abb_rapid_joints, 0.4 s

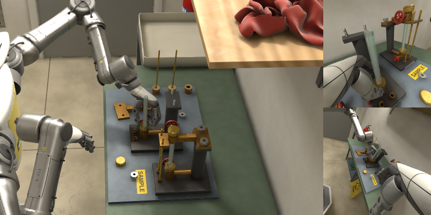R joints 43 89 15 131 -63 93 -153, 313 -260 298, 0 0 -100, 79 61 0, 104, tips 9 -10 133, 25 112 135, 7 113 135, -11 113 131. L joints 87 65 -90 129 52 -40 94, 584 52 93, -13 -41 -90, -96 29 0, 28, tips 15 -28 134, 27 -72 136, 6 -72 134, -11 -46 60. Torso joints 628. Base. Camera 386 -1307 1472, 14 72 -68, 99 -14 5
T_ROB_R: MoveAbsJ [43.4,88.9,14.7,131.4,-63.2,93.0,-152.8], vmax, fine, tool0;
T_ROB_R: g_MoveTo 103.7;
T_ROB_R: Set_thumb [8.8,-10.0,133.1];
T_ROB_R: Set_index [24.9,112.3,134.9];
T_ROB_R: Set_middle [6.5,112.7,135.3];
T_ROB_R: Set_ring [-11.4,113.1,131.3];
T_ROB_L: MoveAbsJ [86.5,65.2,-90.4,128.8,52.2,-39.6,94.2], vmax, fine, tool0;
T_ROB_L: g_MoveTo 28.1;
T_ROB_L: Set_thumb [14.8,-27.8,134.4];
T_ROB_L: Set_index [27.0,-72.4,135.8];
T_ROB_L: Set_middle [5.7,-71.8,134.3];
T_ROB_L: Set_ring [-11.1,-46.0,60.4];
Set_torso [627.7];
Set_base [0.0,0.0,0.0];

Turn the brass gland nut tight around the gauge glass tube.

T_ROB_R: MoveAbsJ [43.3,88.9,15.0,131.5,-63.1,93.2,-152.7], vmax, fine, tool0;
T_ROB_R: Set_thumb [8.8,-9.9,133.1];
T_ROB_R: Set_index [24.9,112.2,134.9];
T_ROB_L: MoveAbsJ [92.3,65.3,-95.4,124.3,71.3,-27.6,68.9], vmax, fine, tool0;
T_ROB_L: g_MoveTo 12.2;
T_ROB_L: Set_thumb [18.2,-63.4,120.8];
T_ROB_L: Set_index [23.3,-52.0,129.0];
T_ROB_L: Set_middle [6.1,-58.9,129.2];
T_ROB_L: Set_ring [-11.1,-46.0,60.3];
Set_base [-0.1,0.2,0.0];
